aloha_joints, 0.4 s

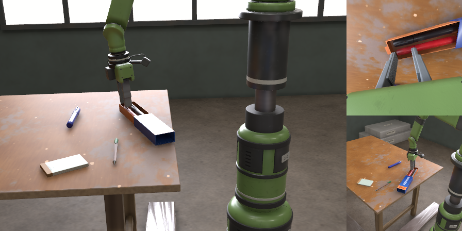R joints 12 77 83 -13 28 -36, 416 -98 30, -9 -3 -100, -38 92 1, 35. Camera 294 1181 457, -2 -94 -34, -100 3 -2
[0.207, 1.340, 1.453, -0.232, 0.496, -0.630, 0.34]

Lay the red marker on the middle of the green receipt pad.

[0.209, 1.375, 1.428, -0.231, 0.486, -0.627, 0.34]
